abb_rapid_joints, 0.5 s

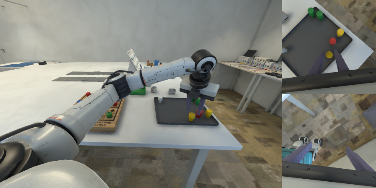R joints 2 139 25 95 -36 104 -158, 327 -339 275, 0 0 -100, 0 -100 0, 128. L joints 92 29 -73 80 -107 96 51, 613 173 68, 34 2 -94, 7 -100 0, 38. Torso joints 378. Base. Head 45 28. Camera 135 64 376, 63 62 -46, 70 -71 0
T_ROB_R: MoveAbsJ [2.5,139.4,24.6,94.6,-36.3,104.3,-157.7], vmax, fine, tool0;
T_ROB_R: g_MoveTo 128.0;
T_ROB_L: MoveAbsJ [92.4,29.3,-73.3,79.9,-107.2,95.8,51.2], vmax, fine, tool0;
T_ROB_L: g_MoveTo 37.9;
Set_torso [377.7];
Set_base [0.0,0.0,0.0];
Set_head [44.6,27.7];

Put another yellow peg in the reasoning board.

T_ROB_L: MoveAbsJ [89.9,30.2,-74.2,81.5,-108.5,93.6,52.1], vmax, fine, tool0;
Set_base [-0.1,0.0,0.0];
